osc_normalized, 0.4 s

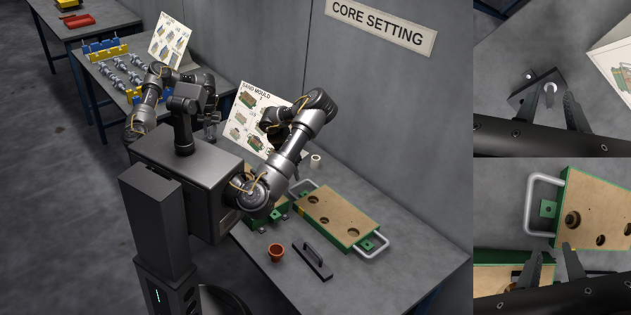R 461 -186 134, 4 -36 -93, 11 -93 36, 32. L 584 354 63, 0 0 -100, 43 -90 0, 36. Base. Camera -667 -737 1269, 62 46 -64, 59 -81 -1

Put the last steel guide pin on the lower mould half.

[0.000, 0.000, 0.000, 0.000, 0.000, 0.000, 0.42, -0.002, 0.009, -0.027, 0.003, -0.004, 0.000, 1.00, 0.000, 0.000, 0.000]
